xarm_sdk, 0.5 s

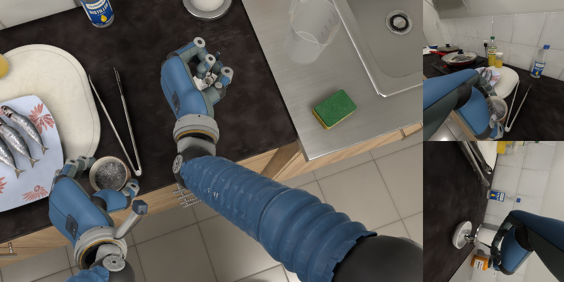R 908 -101 1041, 50 -78 -39, 85 52 5, 0, tips 29 62 176, 34 85 178, 11 70 112, -19 66 99. L 733 220 999, 40 -35 -85, -65 -76 1, 80, tips 26 -20 198, 42 -126 200, 11 -126 200, -19 -68 90. Camera 516 54 1898, 24 -9 -97, -33 -94 1
right.set_servo_cartesian([908.1, -100.9, 1041.2, 172.6, 67.0, 114.6])
right.set_gripper_position(0)
right.move_thumb(29.4, 62.5, 175.8)
right.move_index(33.6, 85.1, 177.9)
right.move_middle(11.1, 70.1, 112.2)
right.move_ring(-18.6, 66.0, 99.4)
left.set_servo_cartesian([733.1, 220.3, 998.6, 179.3, -31.8, -39.9])
left.set_gripper_position(444)
left.move_thumb(26.5, -19.9, 197.8)
left.move_index(41.6, -126.1, 199.8)
left.move_middle(10.7, -125.9, 199.6)
left.move_ring(-19.3, -68.5, 89.9)

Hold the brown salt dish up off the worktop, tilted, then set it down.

right.set_servo_cartesian([905.9, -97.2, 1044.2, 172.0, 70.0, 114.0])
right.move_thumb(29.7, 64.7, 174.8)
right.move_index(33.5, 83.2, 177.0)
right.move_middle(11.0, 70.1, 112.1)
right.move_ring(-18.6, 66.1, 99.3)
left.set_servo_cartesian([732.9, 220.5, 999.4, 179.3, -31.9, -39.9])
left.set_gripper_position(360)
left.move_thumb(27.4, -37.0, 196.1)
left.move_index(40.8, -117.1, 199.0)
left.move_middle(10.7, -117.8, 198.2)
left.move_ring(-19.3, -68.5, 89.8)
